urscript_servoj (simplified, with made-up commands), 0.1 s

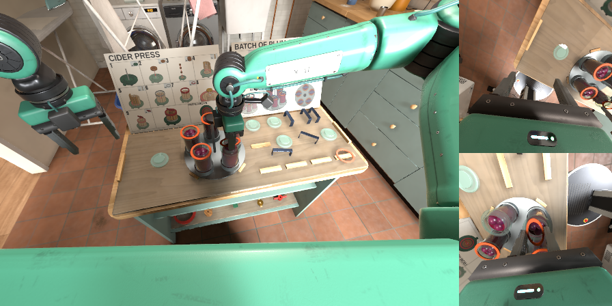R joints 109 20 -104 111 -77 77 -13, 474 -9 145, 0 0 -100, -98 -18 0, 36. L joints 110 72 -91 130 107 -100 90, 408 322 227, 0 0 -100, 50 -86 0, 82. Torso joints 558. Camera 129 0 540, 60 -1 -80, -2 -100 0
right: servoj([1.8941, 0.3548, -1.8206, 1.9442, -1.3365, 1.3407, -0.2307])
right: rq_move(172)
left: servoj([1.9232, 1.2559, -1.5806, 2.2712, 1.8660, -1.7469, 1.5681])
left: rq_move(64)
set_torso([0.558])

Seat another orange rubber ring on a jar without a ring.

right: servoj([1.8928, 0.3504, -1.8205, 1.9407, -1.3357, 1.3412, -0.2300])
right: rq_move(109)
